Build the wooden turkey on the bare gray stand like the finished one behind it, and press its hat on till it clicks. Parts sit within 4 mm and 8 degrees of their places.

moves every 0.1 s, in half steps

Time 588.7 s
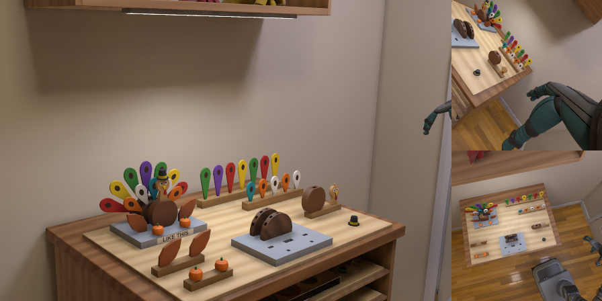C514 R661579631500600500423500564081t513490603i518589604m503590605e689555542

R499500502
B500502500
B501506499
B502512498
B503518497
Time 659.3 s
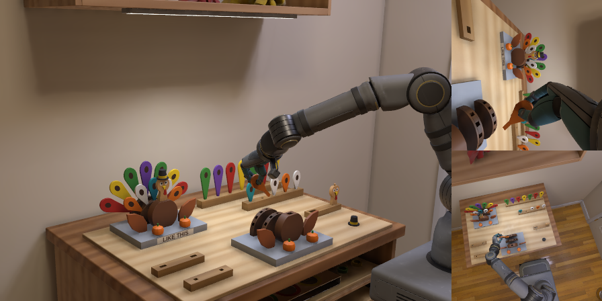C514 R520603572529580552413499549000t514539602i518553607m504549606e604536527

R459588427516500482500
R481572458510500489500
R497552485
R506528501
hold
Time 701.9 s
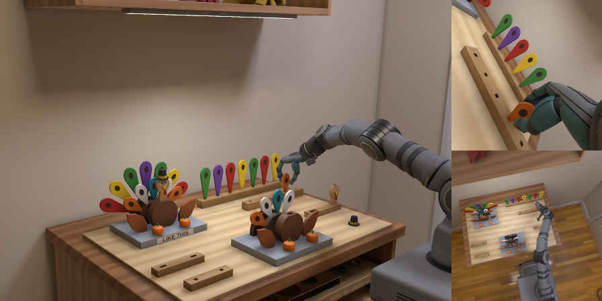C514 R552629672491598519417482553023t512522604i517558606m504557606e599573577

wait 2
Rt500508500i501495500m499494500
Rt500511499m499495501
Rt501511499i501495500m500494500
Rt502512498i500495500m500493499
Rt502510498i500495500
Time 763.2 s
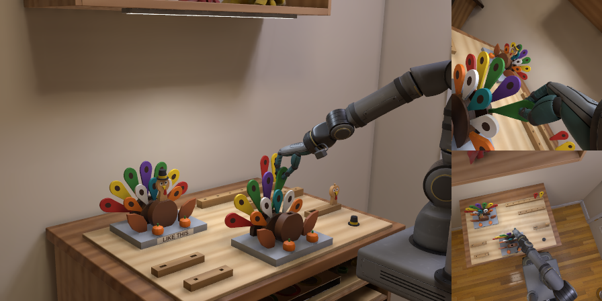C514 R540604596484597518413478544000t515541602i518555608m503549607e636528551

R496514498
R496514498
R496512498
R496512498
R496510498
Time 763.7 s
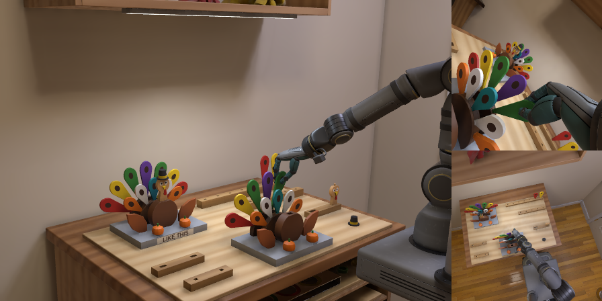C514 R540607595484597518413478544000t515541602i518555608m503549607e634528551

hold
hold
hold
hold
Rt499500500i500495499m501493497
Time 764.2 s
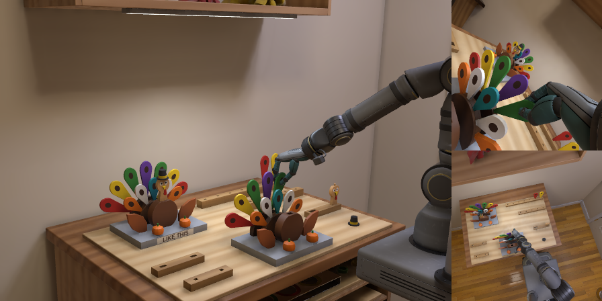C514 R539608595484597518413478544000t515541602i518555608m503549607e633528551

R500498504t499500500i500499500m500499500
Rt500500499i500501500m500501500
Rt500501499i500502500m500502500
Rt500499500i500503500m500502500
R502496501t500498500i500503500m500503500
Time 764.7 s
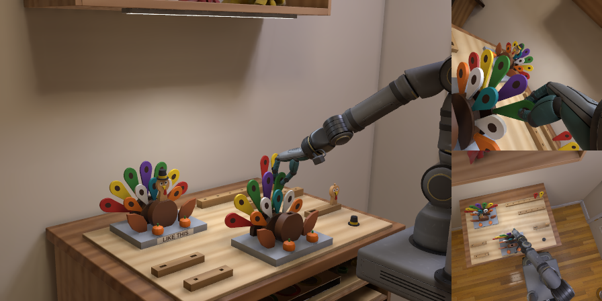C514 R539608595484597518413478544004t516538602i518558608m503552607e633528551

R505484503t499490501i500504499m500507499
R509468505t498486501i500503498
R513450509t498488502i500500498m500504499
R514440512501500498500t498492501i500498499
R508440527504502493500
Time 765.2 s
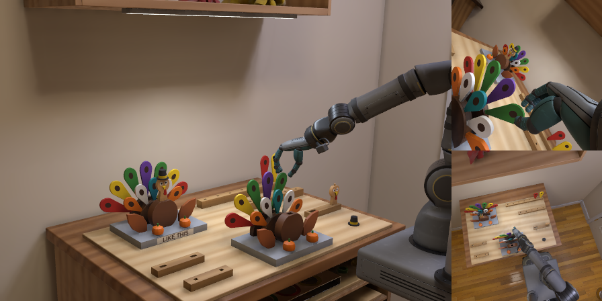C514 R541599596485597518413478544022t513524604i518559606m503558606e639528551

R499450545509504487500t499497501i500498500
R483474575520510474500
R469496597530514464500m501499499
R458518609535514460500
R456530606533514463500
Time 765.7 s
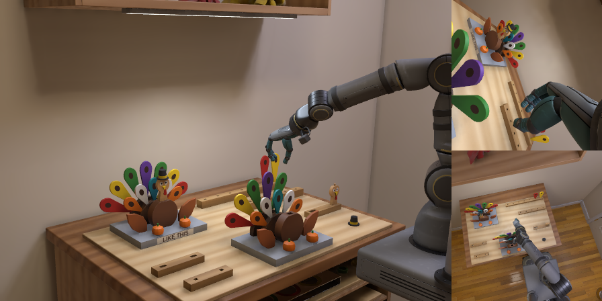C514 R537596614508593535413490548023t513521605i518557606m504557605e628528556

R463532584525510475500
R475526561
R486516535507502495500
hold
hold
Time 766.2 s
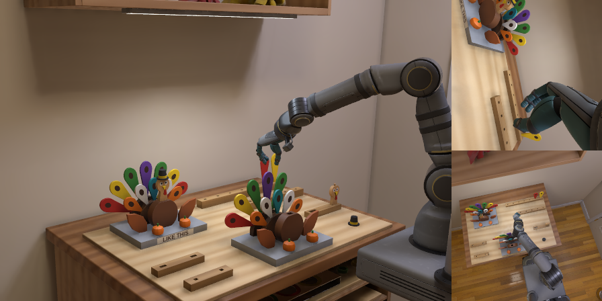C514 R533600624518589542414493550023t513521605i518557606m504557605e615531562

hold
hold
B500496500
B500484500
B500468500
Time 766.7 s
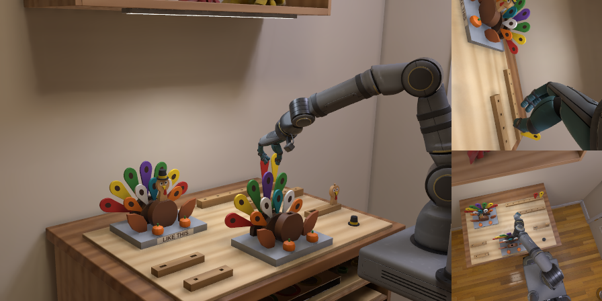C514 R535600626518589543414493550023t513521605i518557606m504557605e617531563

B500454501
B500447501
B500447501
B500455501
B500469501
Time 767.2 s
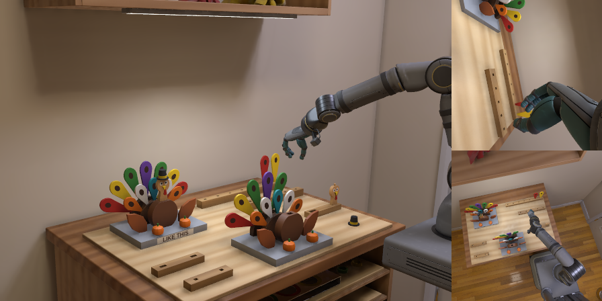C514 R556600643517589542413493550023t513521605i518557606m504557605e636531580

hold
hold
hold
hold
hold
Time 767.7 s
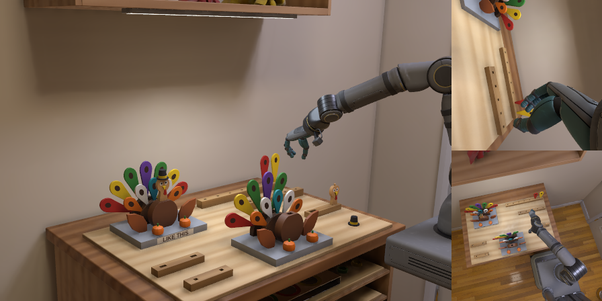C514 R556600644517589543413493550023t513521605i518557606m504557605e638531582

hold
hold
R499482506
R497464519
R487452550
R478452585
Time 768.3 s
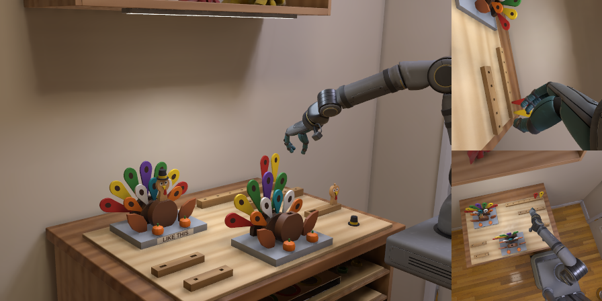C514 R555596646517589543413493550023t513521605i518557606m504557605e638531582

R467468623
R459486646
R460512658
R461530660
R466550656
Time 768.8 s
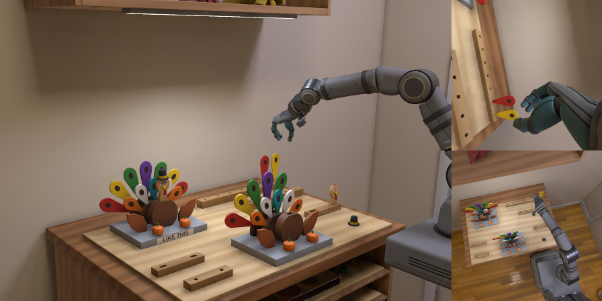C514 R547593676518589542413494550023t513521605i518557606m504557605e625543599

R468566646
R481582619
R493590587
R503584551
R507576526
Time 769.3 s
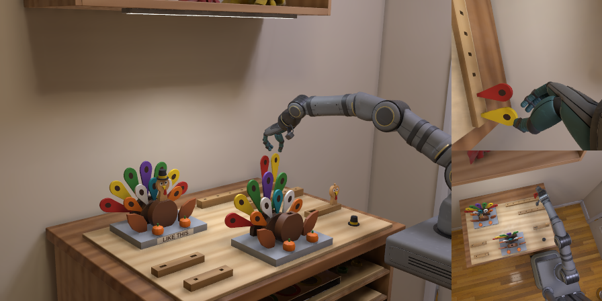C514 R543608698518589542413494550023t513521605i518557606m504557605e617565615

R509562514
R509552509
R506532505
hold
hold
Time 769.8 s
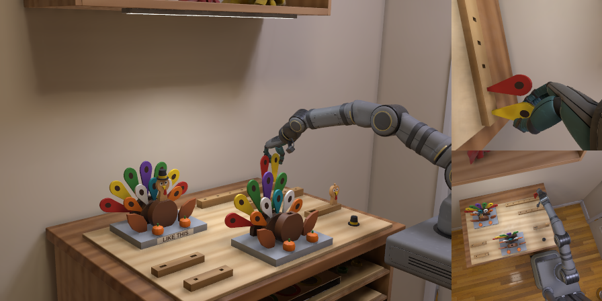C514 R544620701517589542413493550023t513521605i518557606m504557605e616567617

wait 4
R503498499
hold
hold
hold
R500500500t500508500i500495500m500494501
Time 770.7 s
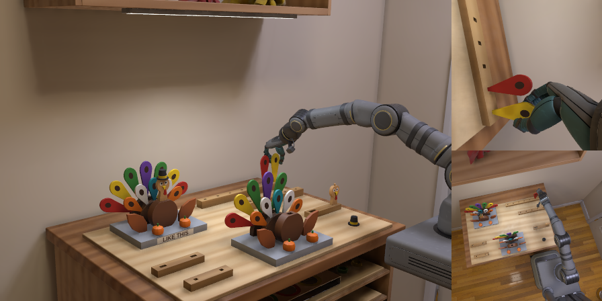C514 R545620701517589542413493550023t513521605i518557606m504557605e616567616

Rt501514498i501495500
Rt501514498i501495500
Rt502513497i500495500m500494499
Ri499495500
Rt501510497i499495500
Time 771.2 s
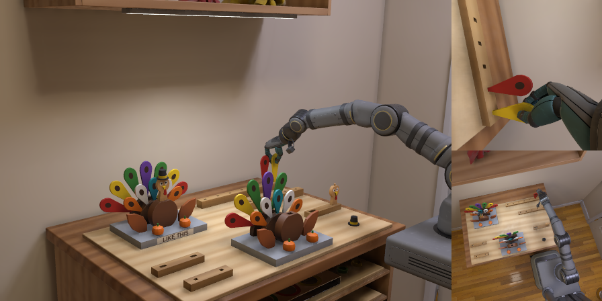C514 R544620701517589542413493550002t514536603i518552607m504549606e616567616

Rt501514494m499494499
Rt502518492i500493499m499493498
Rt502519490m500492497
Rt501519490m501490496
Rt501520489m502490495
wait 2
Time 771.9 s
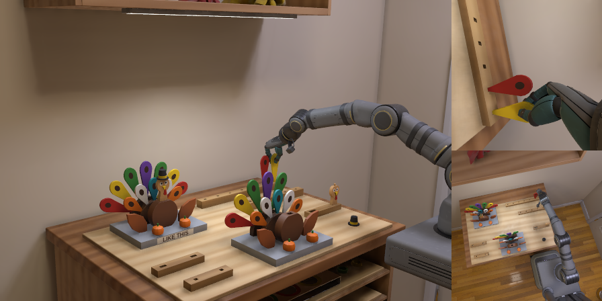C514 R545620701517589542413493550000t515539603i518553608m504549607e616567616

R502484501
R503466499
R502444496
R501432489498500504500
R502418465494500508500
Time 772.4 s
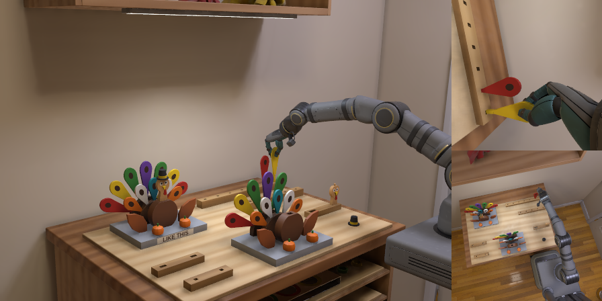C514 R545612700517589542413493550000t515539603i519553608m504549607e617564616

R504408437488500514500
R506406402484500518500
R510412381481500524500
R514428365478500525500
R518442358477500526500
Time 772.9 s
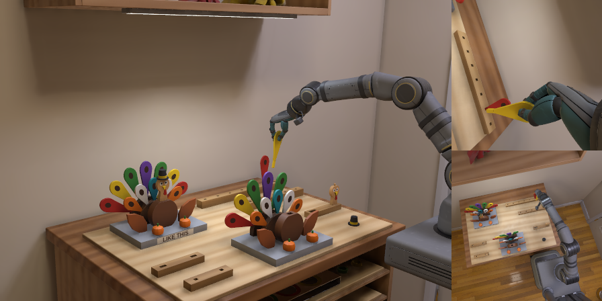C514 R545594680504595532415486551000t515539602i519553608m504549607e628544604

R522458351475500525500
R527470349475500525500
R530486349475500525500
R533500350475500525500
R533518350475500525500
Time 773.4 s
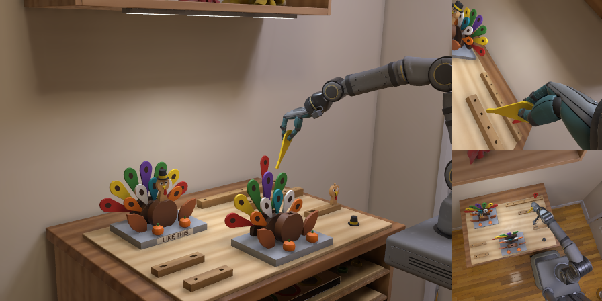C514 R550588647485598516418479553000t515539602i519553608m504549607e644531586

R533532352475500525500
R528548357475500525500
R522558364476500524500
R509556392481500519500
R499550420485500515500
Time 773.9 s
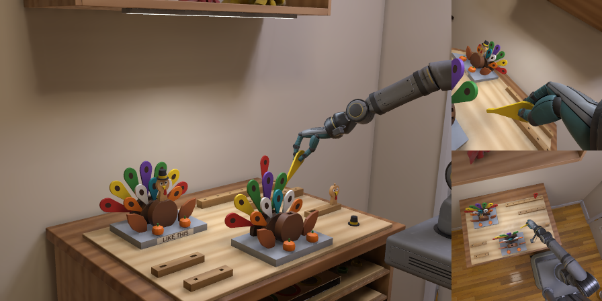C514 R555598617467594500423473557000t515539602i519553608m504549607e655528572

R491546443488500510500
R487544452492500507500
R484538462495498506500
R484528474
R489518487
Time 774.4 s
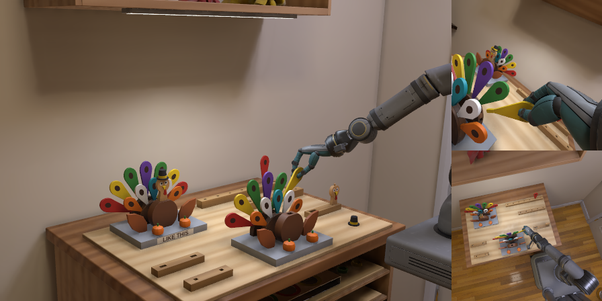C514 R552606607462592495424472559000t515539602i519553608m504549606e653528574

R496508495498500499500
hold
hold
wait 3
R501498503
R500498504
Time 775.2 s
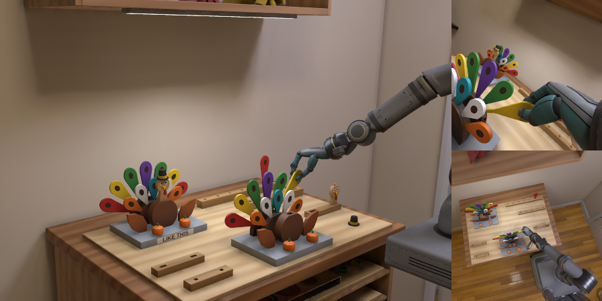C514 R551608605462592494424472559000t515539602i519553608m504549606e652528575

hold
hold
hold
hold
R499504502496500498500
R497508501491500495500
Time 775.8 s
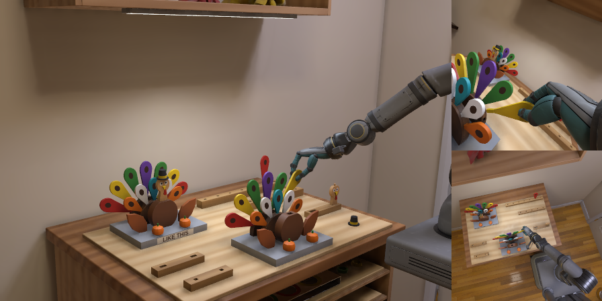C514 R551608605463593494424473559000t515539602i519553608m504549606e652528575

R496510500
R495510497
R495510497
R493510496
R493510496
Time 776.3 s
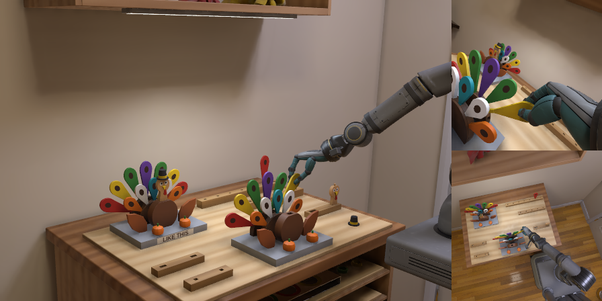C514 R550610604464593491423476560000t515539602i519553608m504549606e649528576

R494510495
R494510495
R494510495
R491510495
R491508495
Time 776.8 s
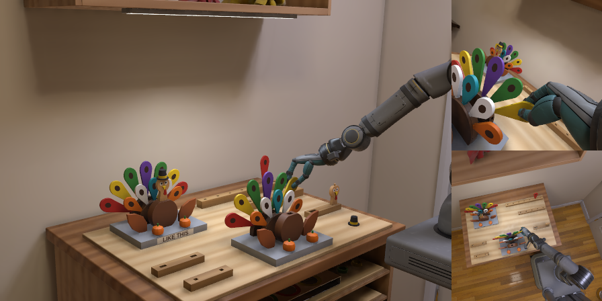C514 R548613603464593491423476560000t515539602i519553608m504549606e647529576

R493508496
R493508496
R495508497
R496504498
hold
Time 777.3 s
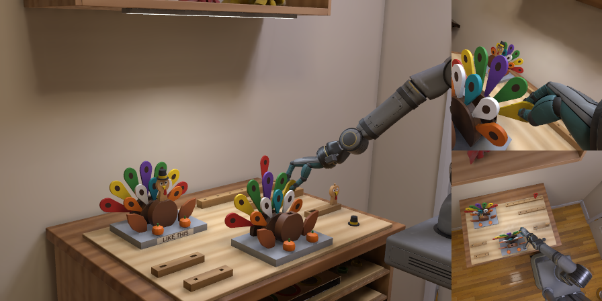C514 R547614602464593491423476560000t515539602i519553608m504549606e645529577

hold
Rt500502499i499493498m500492496
R502500501498500499500t500501500i500497500m500497499
Rt500501500i500501500m500501500
Rt500501499i500503500m500502500
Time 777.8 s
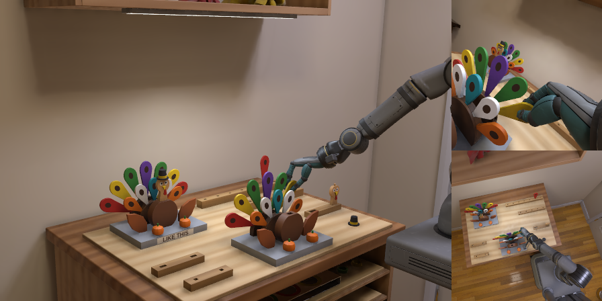C514 R547614602464593490423477560003t515536604i518553608m504550607e645529577

R499500502t500500499i500502500m500503500
R501498503t500500499i500506500m500503500
R508486506t500496500i500509500m500505500
R516474513t499488501i500510497m500508500
R524460519t498487501m500505499
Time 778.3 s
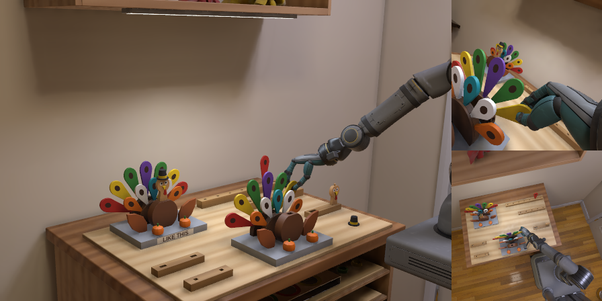C514 R548612603464593490423477560017t514528604i518560608m504557606e647529576

R527452526t498491501i500503498m500502499
R525446543504500497500i500497499
R520446556505500494500
R512454558514500487500
R505464550519500481500
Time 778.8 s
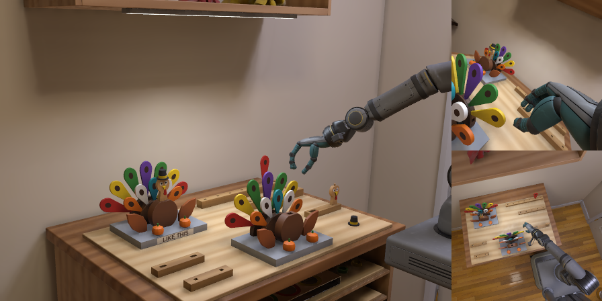C514 R553601612468595495422477558023t513522605i518558606m504557605e654528574

R503474542525500475500
R500478538527500469500
R499480536536500462500i500499500
R498480535543498457500
R496482534547498453500
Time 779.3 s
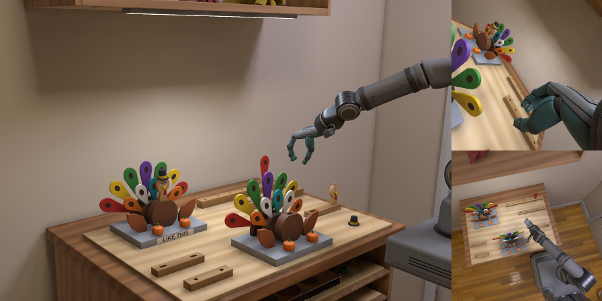C514 R554597619491598515417484554023t513522605i518557606m504557605e650528575

R494482533548498451500e465510549
R494480537550500452500e459514557
R496478543545500458500
R496480541532498469500
R498484533519498481500
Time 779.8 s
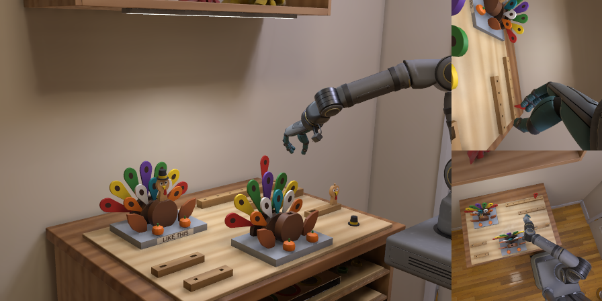C514 R553593629522585547413496549023t513522605i518557606m504557605e642531585

R500490522
R501496512505500496500
hold
hold
hold
B500502500
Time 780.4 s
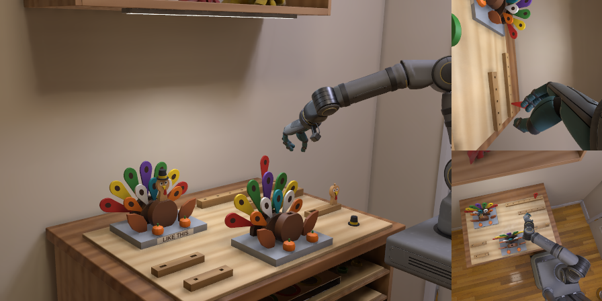C514 R553592631525583550413497549023t513522605i518557606m504557605e641532587

B500511500
B500524500
B500539500
R496500495 B501550500
B501558500
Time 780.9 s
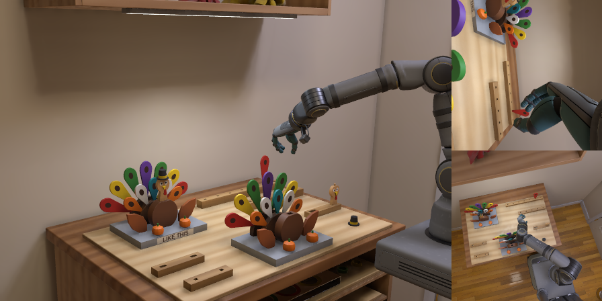C514 R543592622525583549413497549023t513522605i518557606m504557605e630532577

B500562500
B500564500
B500561500
B501554500
B501543500
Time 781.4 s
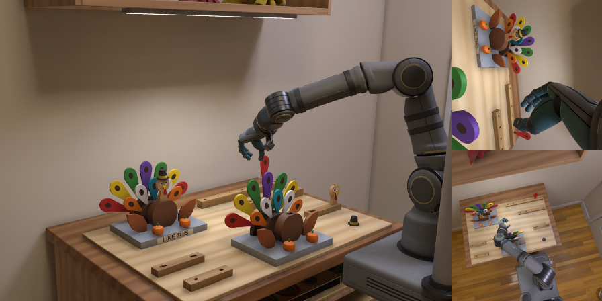C514 R520592602525583550413497549023t513522605i518557606m504557605e606532557

B500530501
B500516500
hold
hold
hold
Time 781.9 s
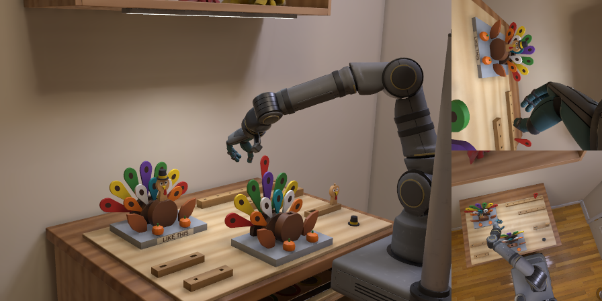C514 R512592596525583549413497549023t513522605i518557606m504557605e600531552

hold
hold
hold
R501496503
R503482504
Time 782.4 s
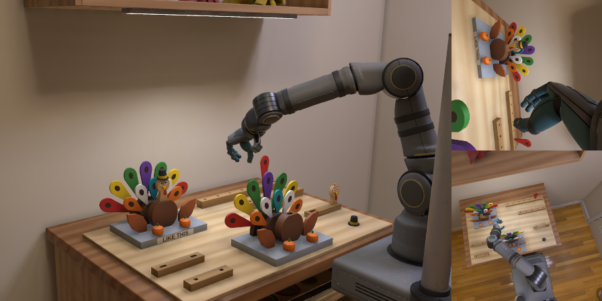C514 R512591596525583549413497549023t513522605i518557606m504557605e600532552

R506462510
R521438529
R538424552
R558428583
R573442611
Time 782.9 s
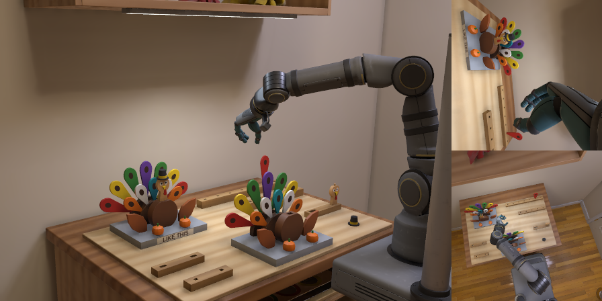C514 R519579605525583549413497549023t513522605i518557606m504557605e604530547

R578464631
R574482643
R561500650
R550514655
R537528657
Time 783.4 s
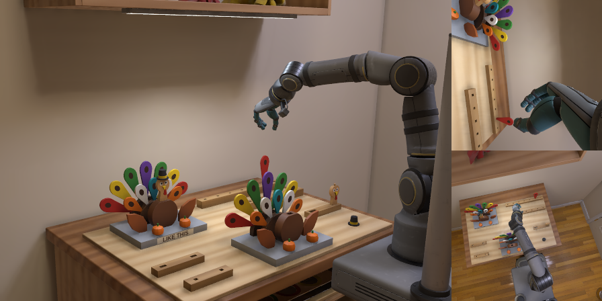C514 R532577636525583549413497549023t513522605i518557606m504557605e607530553

R525538658
R513548656
R501556652
R490566648
R484576643
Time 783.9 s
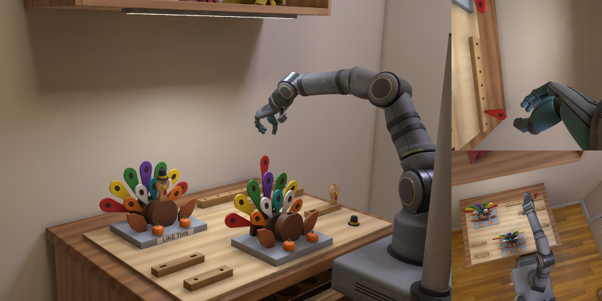C514 R534588669525584549413497549023t513522605i518557606m504557605e601542576

R485590632
R488602618
R495606590
R501600562
R506586535
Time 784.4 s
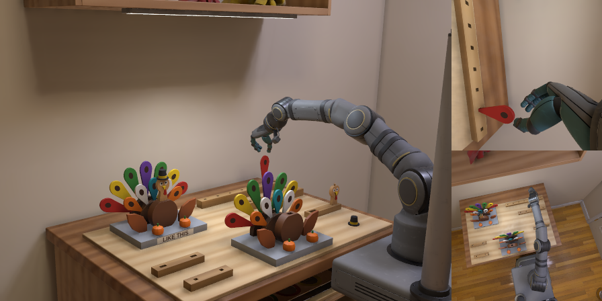C514 R533609690525583549413497549023t513522605i518557606m504557605e592567593

R509574521
R510560512
R510550507
R504530505
hold
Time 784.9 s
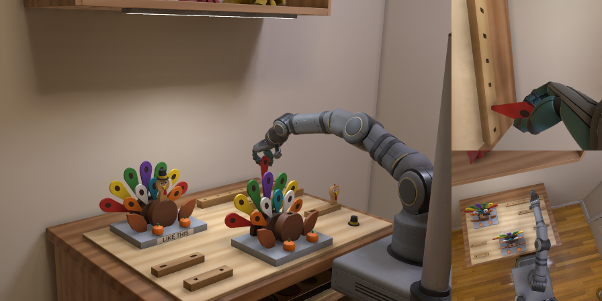C514 R535620692525583549413497549023t513522605i518557606m504557605e592572595

hold
hold
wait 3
R503498499
hold
hold
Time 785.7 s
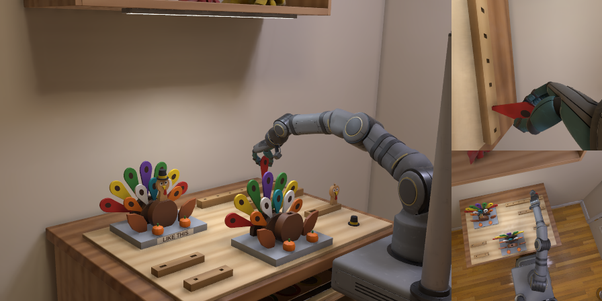C514 R535620692525583549413497549023t513522605i518557606m504557605e592572595

hold
Rt500507500i500494500m500494500
Rt500512499i500495500m499495501
Rt501513498i500495500m499495501
Rt502514497i500495500m500494500
Ri500495500m500494499
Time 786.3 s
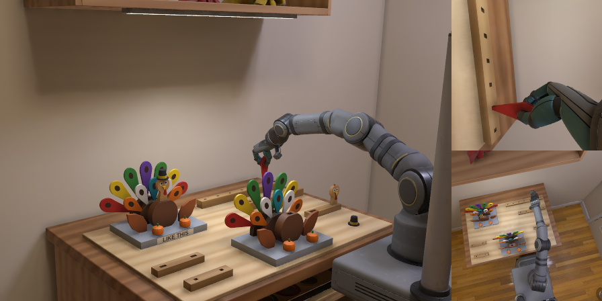C514 R535620692525583549413497549003t514536603i518552606m503550606e592572595

Rt502512497
Rt502515495m500495499
Rt502517492i500494499m501493497
Rt501518491m501491496
Rm501490495
Rt500517490
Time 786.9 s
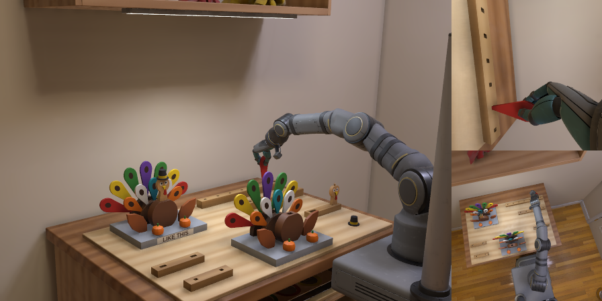C514 R535620692525583549413497549000t515539603i519554608m504550607e592572595

hold
hold
hold
R500484500
R500466500
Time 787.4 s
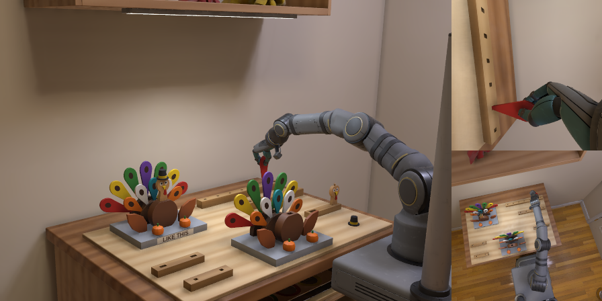C514 R535620692525583549413497549000t515539602i519554608m504549606e592572595

R501444498
R500430491
R500406478499500502500e514458487
R501386460e523438478
R503370443496500503500
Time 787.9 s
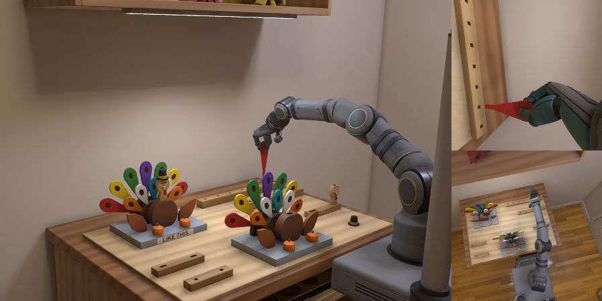C514 R534606690525584549413497549000t515539602i519554608m504549606e594565593

R504366428495500504500
R509370414495500506500
R514376404492500507500
R525394393490500511500
R533416386486500513500
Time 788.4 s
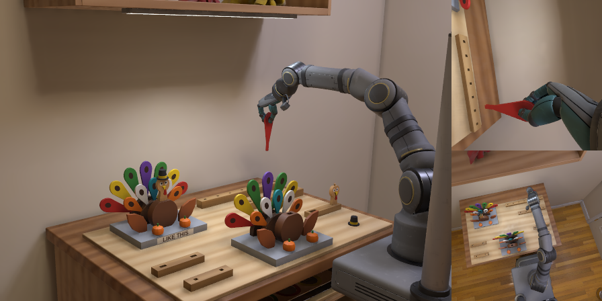C514 R536577671520587546413494549000t515539602i519554608m504549606e603546581

R545454379484500517500
R554490379481500519500
R560528389476500524500
R561554401472500528500
R560574416469502533500
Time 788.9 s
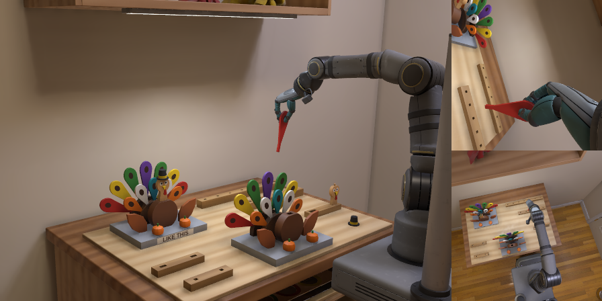C514 R547575646506594534414488550000t515539602i519554608m504549606e615531557

R558584429466502534500
R555590438465502536500
R554598440462502543500
R553606438459502548500
R548614435456502554500
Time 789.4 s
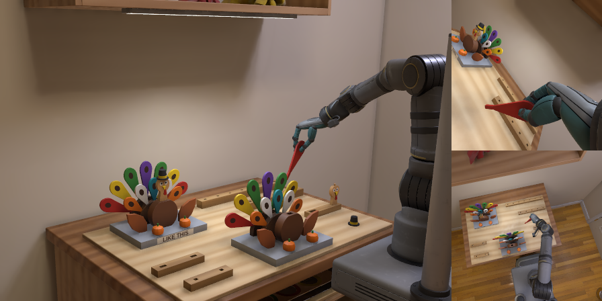C514 R558595630479597508419478555000t515539602i519554608m504549606e611528544

R537618434455502555500
R521612434458502550500
R505602435464500542500
R489576444474500527500
R481550458485500515500
